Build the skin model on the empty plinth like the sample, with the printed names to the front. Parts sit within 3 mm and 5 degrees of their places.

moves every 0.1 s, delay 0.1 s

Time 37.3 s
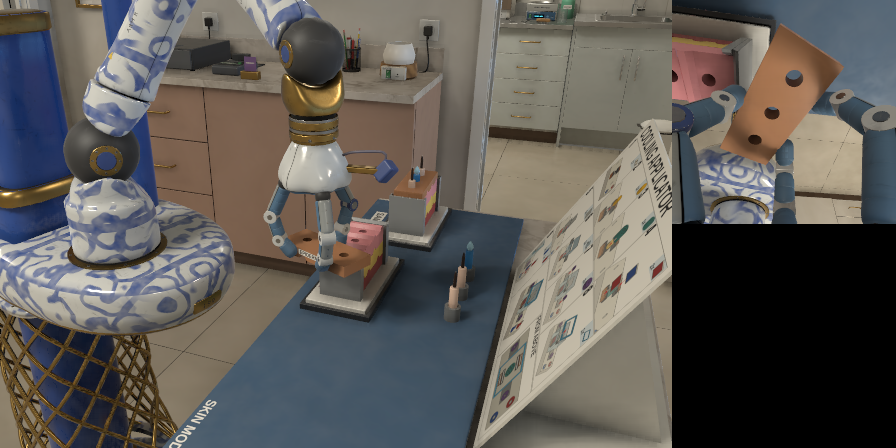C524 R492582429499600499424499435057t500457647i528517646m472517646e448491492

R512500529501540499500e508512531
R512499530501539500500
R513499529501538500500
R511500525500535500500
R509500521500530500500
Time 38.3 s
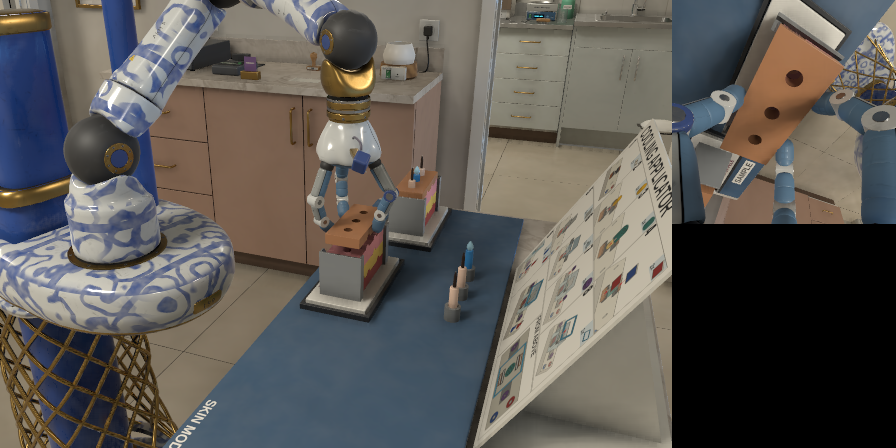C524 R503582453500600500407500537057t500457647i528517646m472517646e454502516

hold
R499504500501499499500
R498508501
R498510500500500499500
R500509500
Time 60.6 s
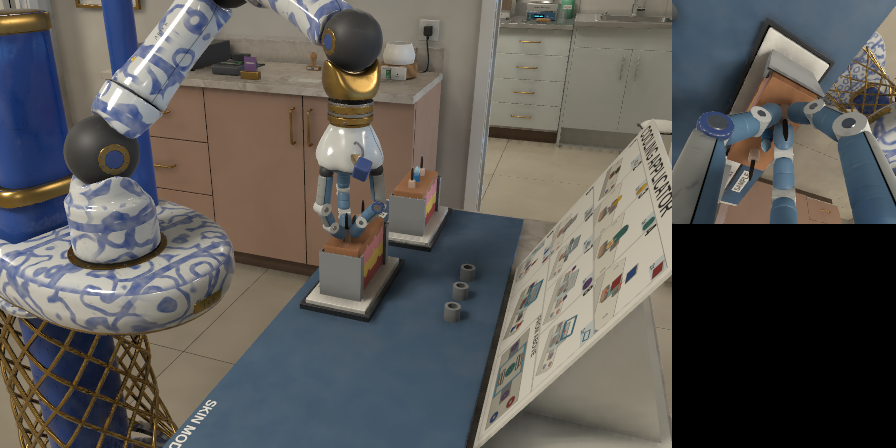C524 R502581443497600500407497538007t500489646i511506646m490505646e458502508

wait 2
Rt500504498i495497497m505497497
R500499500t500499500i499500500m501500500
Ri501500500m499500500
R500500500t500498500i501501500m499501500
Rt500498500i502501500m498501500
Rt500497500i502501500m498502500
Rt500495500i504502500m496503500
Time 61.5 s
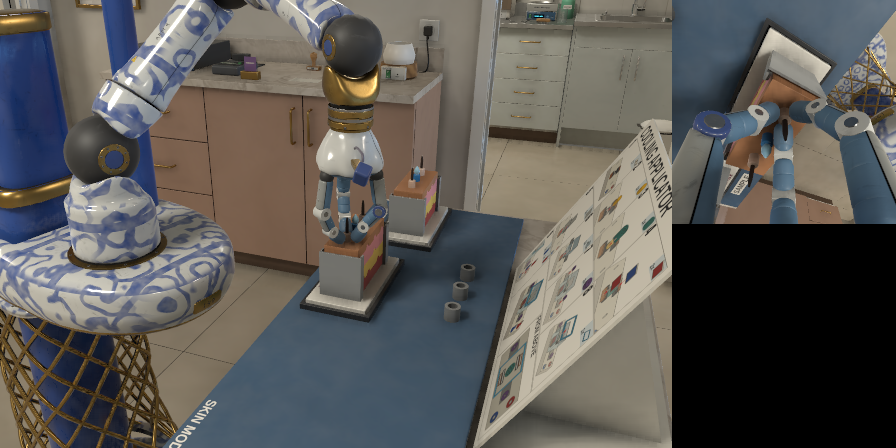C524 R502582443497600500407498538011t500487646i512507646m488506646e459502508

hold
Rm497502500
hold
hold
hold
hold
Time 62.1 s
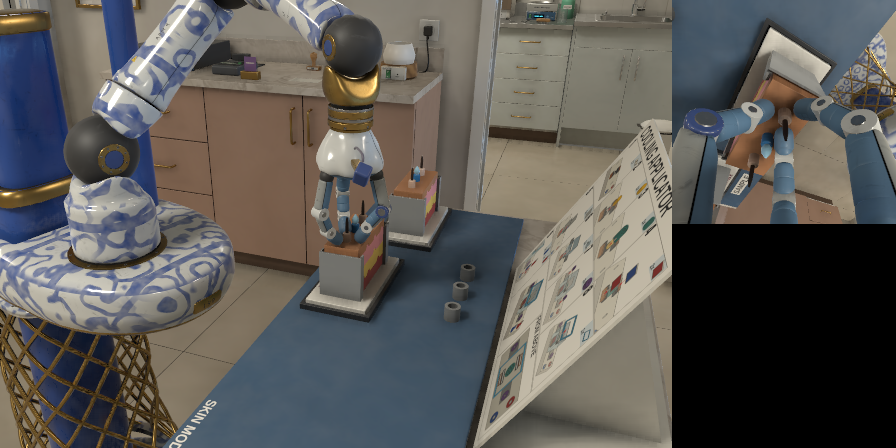C524 R502582443497600500408498538021t500482646i516509646m484509646e459502508

R500493500
R500484500t500496500i503502500m497502500
R499473501t500491500i508505500m492504500
R496464502t500486500i512507500m488507500
R485460505t500483500i515509500m485509500
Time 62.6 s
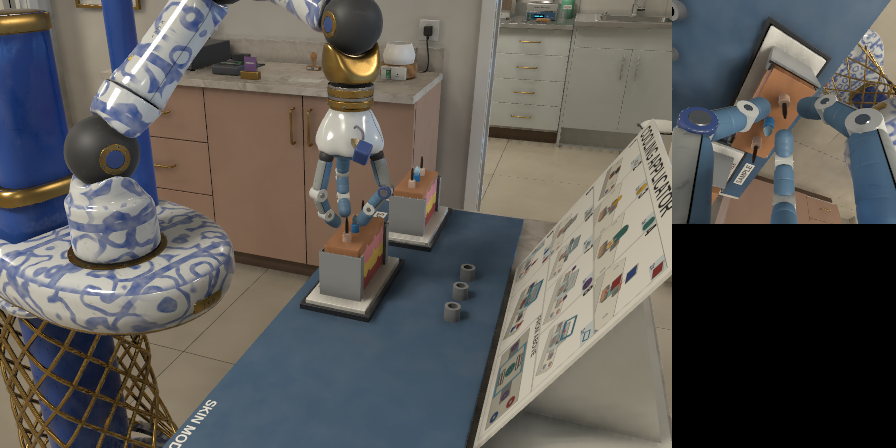C524 R502574443497600499408498538031t500476646i520512646m480512646e456501508

R475460509t500482500i516509500m484510500e472486509
R470465512500500500500t500482500i517510500m483510500e470489512
R471471511t500482500i517510500m483510500
R477479508t500482500i517510500m483509500
R485486505t500482500i517510500m483509500
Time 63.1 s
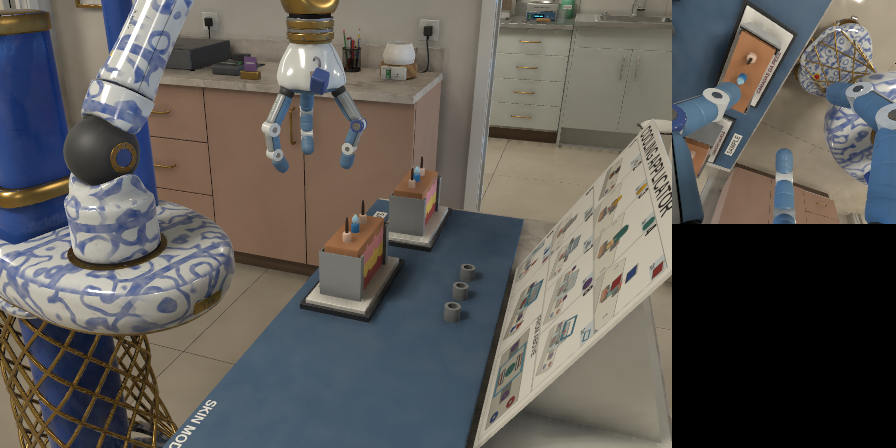C524 R489555448499600499408499538086t500449646i544525647m456526647e442494513

R494494503t500485500i516509500m484509500
R498498501t500483501i516509500m484510500
Rt500485501i515508500m485509500
Rt500490501
Rt500493499
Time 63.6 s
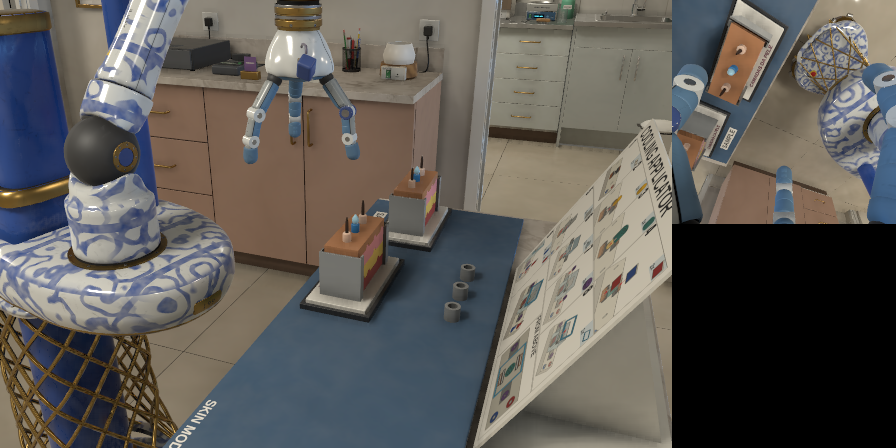C524 R486552449498600499408498538142t500422647i569540647m431540647e439493515

Rt500496499
Rt500498499
hold
hold
hold
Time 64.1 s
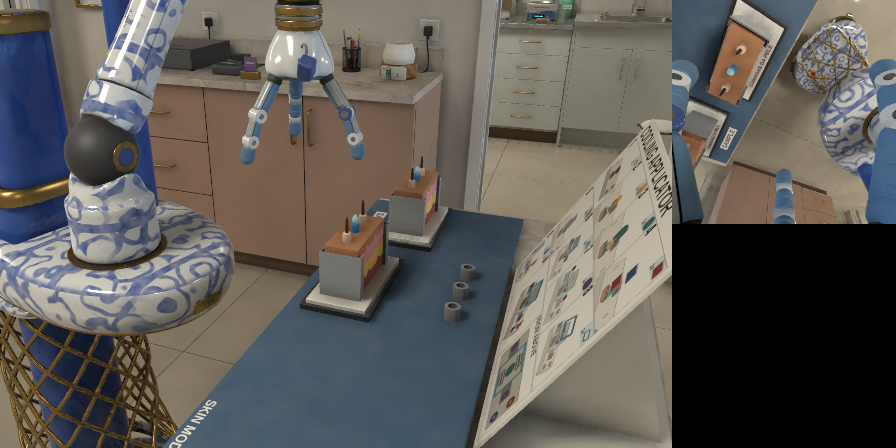C524 R486553450498600499408498538142t500418647i572541647m429541647e439493515

hold
hold
hold
hold
hold
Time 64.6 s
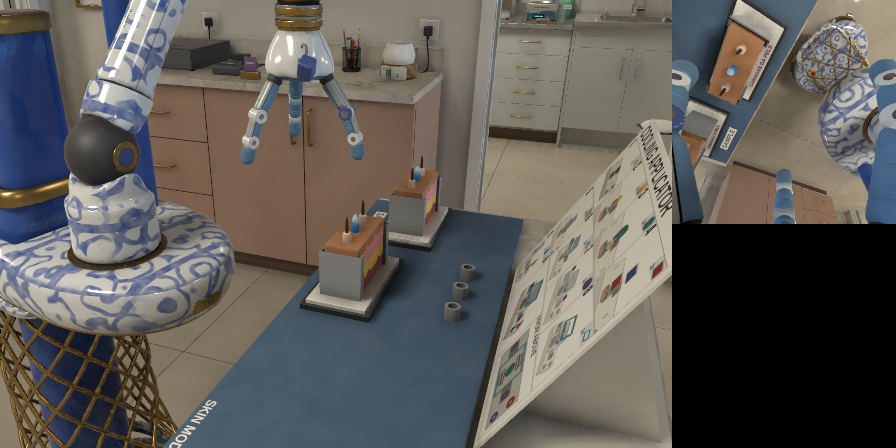C524 R486553450498600499408498538142t500418647i572541647m429541647e439493515

done
